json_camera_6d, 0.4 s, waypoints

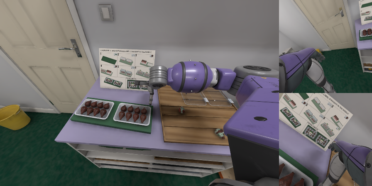R 66 10 577, 0 73 68, 10 -67 73, 96, tips 15 -31 112, 21 123 113, 4 124 114, -13 124 110. L -531 221 11, 0 73 68, 57 56 -61, 96, tips 15 12 123, 21 -106 124, 4 -106 125, -13 -107 122. Base. Head -34 42. Camera 1283, 0 -74 -68
{"right": {"position": [0.066, 0.010, 0.577], "rotation": [-0.995, -0.068, 0.069, 0.097, -0.675, 0.732], "gripper": 0.096, "thumb": [0.015, -0.031, 0.112], "index": [0.021, 0.123, 0.113], "middle": [0.004, 0.124, 0.114], "ring": [-0.013, 0.124, 0.110]}, "left": {"position": [-0.531, 0.221, 0.011], "rotation": [0.824, -0.384, 0.416, 0.566, 0.560, -0.605], "gripper": 0.096, "thumb": [0.015, 0.012, 0.123], "index": [0.021, -0.106, 0.124], "middle": [0.004, -0.106, 0.125], "ring": [-0.013, -0.107, 0.122]}, "base": [0.000, 0.000, 0.000], "head": [-0.600, 0.741]}

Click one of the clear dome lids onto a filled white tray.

{"right": {"position": [0.128, -0.004, 0.593], "rotation": [-0.922, -0.262, 0.284, 0.386, -0.626, 0.678], "gripper": 0.096, "thumb": [0.015, -0.031, 0.112], "index": [0.021, 0.124, 0.113], "middle": [0.004, 0.124, 0.114], "ring": [-0.013, 0.125, 0.110]}, "left": {"position": [-0.531, 0.221, 0.011], "rotation": [0.824, -0.384, 0.416, 0.566, 0.560, -0.605], "gripper": 0.096, "thumb": [0.015, 0.012, 0.123], "index": [0.021, -0.106, 0.124], "middle": [0.004, -0.106, 0.125], "ring": [-0.013, -0.107, 0.122]}, "base": [0.000, 0.000, 0.000], "head": [-0.598, 0.741]}
